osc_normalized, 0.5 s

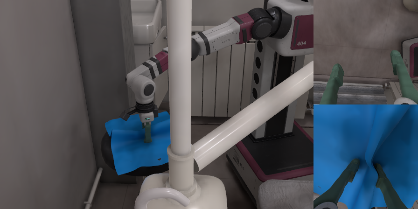R 190 -688 576, 0 -1 -100, -100 3 0, 28. L 411 571 702, 0 0 -100, 0 -100 0, 100. Camera 1366 -892 1446, -83 18 -52, 23 97 -4

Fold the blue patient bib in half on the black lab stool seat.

[0.001, 0.002, 0.000, -0.008, -0.005, 0.001, 0.88, 0.000, 0.000, 0.000, 0.000, 0.000, 0.000, -1.00]
